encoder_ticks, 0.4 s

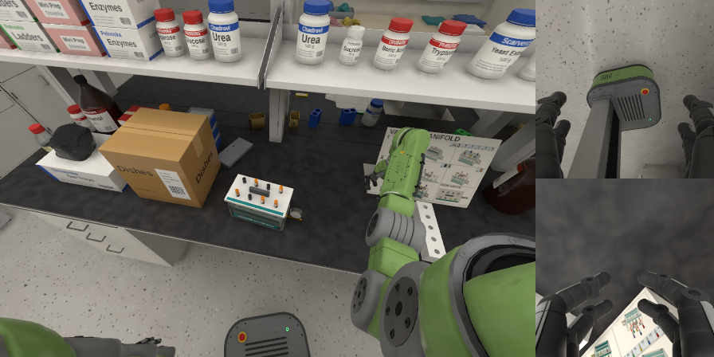R joints 35 16 53 34 134 128 79, 510 -501 1028, 1 -2 -100, 94 33 0, 30, tips 18 -23 147, 18 23 147, -18 23 147, -18 -23 147. L joints 84 8 -11 68 148 98 -128, 98 436 694, -7 -29 -96, 97 -26 0, 126, tips 18 74 147, 18 -74 147, -18 -74 147, -18 74 147. Torso joints 847. Base. Head -8 51. Camera 108 -8 1688, 62 -9 -78, -14 -99 0
2448,2228,2652,2438,3569,3503,2953,30,18,-23,147,18,23,147,-18,23,147,-18,-23,147,2999,2141,1918,2822,3729,3164,594,126,18,74,147,18,-74,147,-18,-74,147,-18,74,147,847,0,0,2048,1956,2634

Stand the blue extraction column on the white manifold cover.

2448,2225,2655,2439,3567,3504,2951,30,18,-23,146,18,23,146,-18,23,146,-18,-23,146,3000,2140,1918,2823,3729,3164,592,126,18,74,147,18,-74,147,-18,-74,147,-18,74,147,847,-32,-99,2006,1956,2634
